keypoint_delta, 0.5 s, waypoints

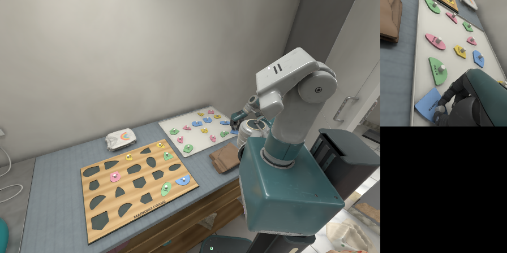R 321 709 933, 1 100 1, -100 1 -5, 1, tips 15 34 124, 16 58 125, 7 43 70, -10 40 62, -21 39 56. Base. Camera 735, 1 60 80, 100 -2 0

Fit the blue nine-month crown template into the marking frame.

R485459494495500499504500501t501506498i501494498m500500496r500500497l500501497 B500500500
